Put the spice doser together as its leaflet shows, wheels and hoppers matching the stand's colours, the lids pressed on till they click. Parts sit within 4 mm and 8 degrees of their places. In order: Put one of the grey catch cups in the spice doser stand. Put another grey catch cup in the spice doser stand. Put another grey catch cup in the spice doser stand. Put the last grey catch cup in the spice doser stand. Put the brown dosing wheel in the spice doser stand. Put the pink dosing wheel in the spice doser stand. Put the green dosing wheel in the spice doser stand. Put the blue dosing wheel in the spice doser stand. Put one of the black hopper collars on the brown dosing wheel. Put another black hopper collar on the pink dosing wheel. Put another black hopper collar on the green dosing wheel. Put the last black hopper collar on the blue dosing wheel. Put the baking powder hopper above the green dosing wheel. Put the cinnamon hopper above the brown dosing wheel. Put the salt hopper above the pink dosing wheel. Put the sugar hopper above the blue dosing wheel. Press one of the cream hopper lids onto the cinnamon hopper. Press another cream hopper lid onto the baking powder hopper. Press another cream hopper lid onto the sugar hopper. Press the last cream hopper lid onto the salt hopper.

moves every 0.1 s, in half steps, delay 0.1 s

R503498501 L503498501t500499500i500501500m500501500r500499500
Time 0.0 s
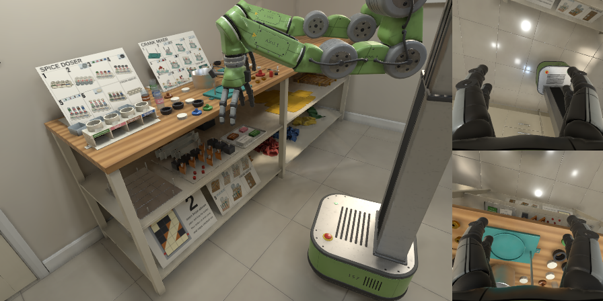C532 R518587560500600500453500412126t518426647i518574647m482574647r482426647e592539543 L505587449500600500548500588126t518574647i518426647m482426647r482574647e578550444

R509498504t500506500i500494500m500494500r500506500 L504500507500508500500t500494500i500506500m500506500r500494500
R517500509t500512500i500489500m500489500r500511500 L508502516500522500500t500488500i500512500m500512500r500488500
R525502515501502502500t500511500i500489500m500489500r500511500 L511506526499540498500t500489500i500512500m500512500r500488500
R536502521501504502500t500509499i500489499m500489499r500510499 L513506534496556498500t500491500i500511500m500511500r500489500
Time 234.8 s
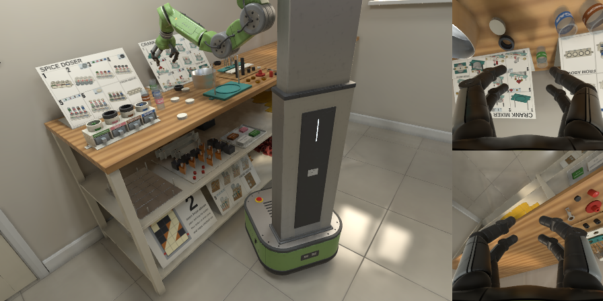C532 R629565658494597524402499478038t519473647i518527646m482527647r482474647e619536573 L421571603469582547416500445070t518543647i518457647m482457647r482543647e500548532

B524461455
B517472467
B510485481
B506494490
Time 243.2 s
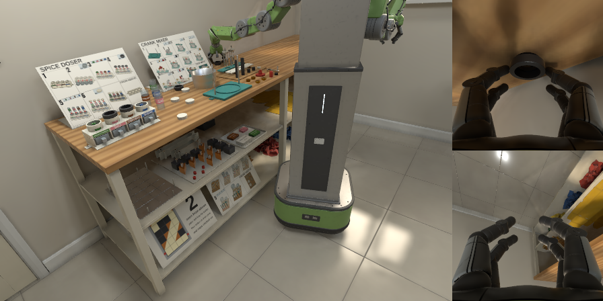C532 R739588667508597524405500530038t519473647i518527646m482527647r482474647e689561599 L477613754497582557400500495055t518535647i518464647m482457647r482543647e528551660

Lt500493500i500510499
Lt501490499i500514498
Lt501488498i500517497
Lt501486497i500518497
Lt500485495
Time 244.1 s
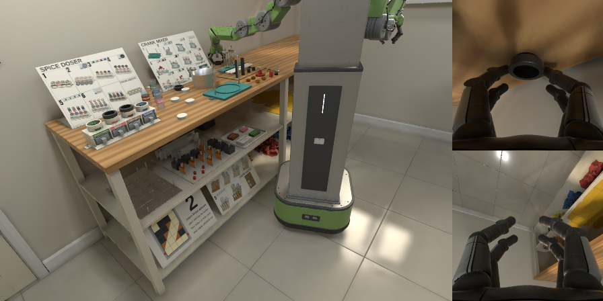C532 R739588667508597524405500530038t519473647i518527646m482527647r482474647e689561599 L477613754497582557400500495051t518531646i518463648m482457647r482543647e528551660

R474494523t500492500i500508501m500508500r500492500 L502454499
R455490538t500488500i500512500m500512500r500488500 L503424498
R442488551498500501500 L508406493500498500500
R429486561 L514388489
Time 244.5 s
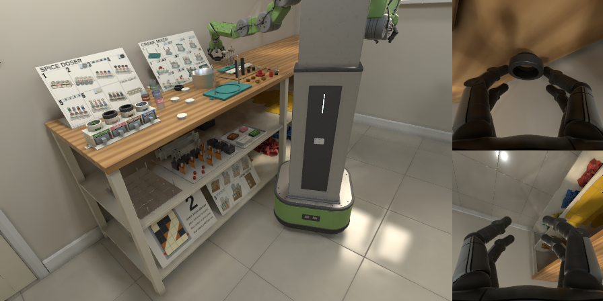C532 R732587673508597524405500530055t519464647i518535647m482535647r482465647e688561601 L477603754497582557400500494051t518530645i518463648m482457647r482543647e529550660

R422486568497498502500 L526382485497496499500
R421484571 L553400471493492500500
R419482572498498501500 L580424454489486497500
R418484570498498501500 L601452442484478496500
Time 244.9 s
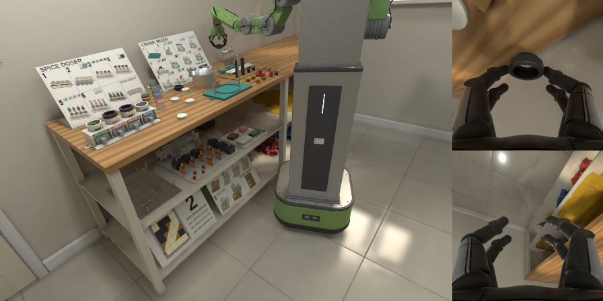C532 R716584687507597521405501530062t519461647i518539646m482539647r482462647e685558609 L484582750494583555401499489051t518530645i518463648m482457647r482543647e533547657

R418484570499498503500 L607462438481474495500
R421484571499500503500 L611470436477472493500
R423484570499500503500 L607472438477474493500
R428484562498498501500 L597474444480478493500
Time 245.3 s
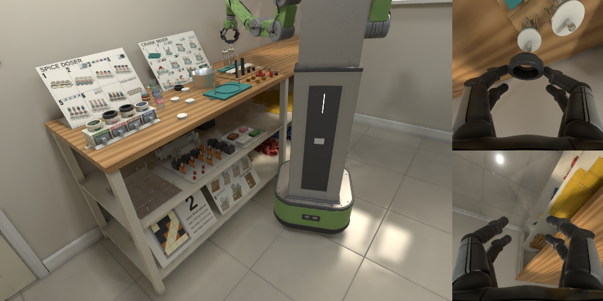C532 R699581702506598519404500529062t519461647i518539646m482539647r482461647e681554620 L505575738487590542404500471051t518530645i518463648m482457647r482543647e547550651

R438486551 L583478452484482493500
R454488539 L564484462490488494500
R469492526 L545488471493494497500
R486496511 L525492483496498498500
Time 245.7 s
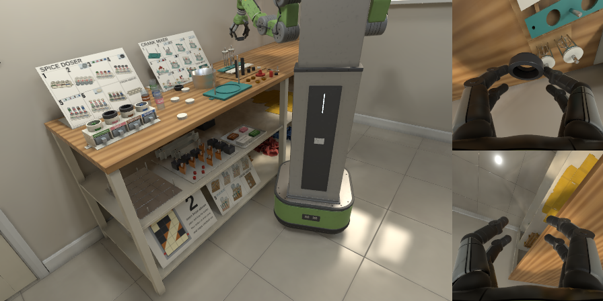C532 R687579712506598518404501529062t519461647i518539646m482539647r482461647e676549630 L520571729485593533408500460051t518530645i518463648m482457647r482543647e557548646

R497498502501500502500 L512496493
hold
hold
L501498497
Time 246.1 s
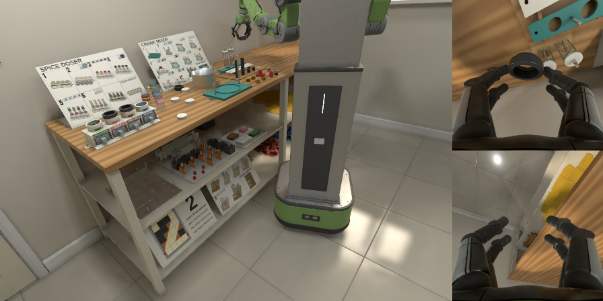C532 R686579713505598518404500529062t519461647i518539646m482539647r482461647e675549632 L523571728486594532408500460051t518530645i518463648m482457647r482543647e558548645

hold
hold
R503498493
hold
R502498496
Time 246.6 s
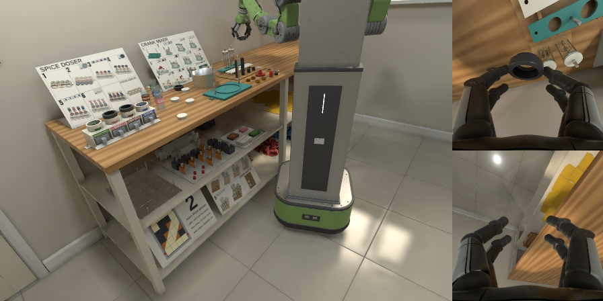C532 R686579713505598518404500529062t519461647i518539646m482539647r482461647e675549632 L522571728486594532408500460051t518530645i518463648m482457647r482543647e558548645

hold
hold
B498501504
B491504516
L500498496 B480509533
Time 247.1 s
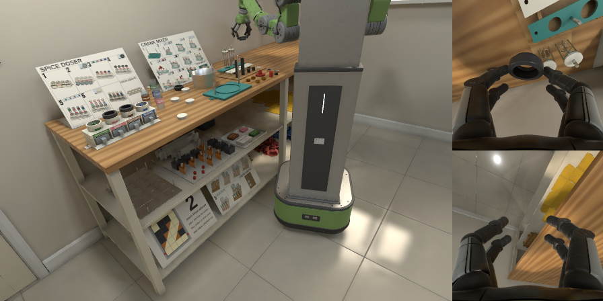C532 R686579713505598518404500528062t519461647i518539646m482539647r482461647e675549632 L522571727486594532408500460051t518530645i518463648m482457647r482543647e558548644

B470513549
B463517562
B458518570
B456519572
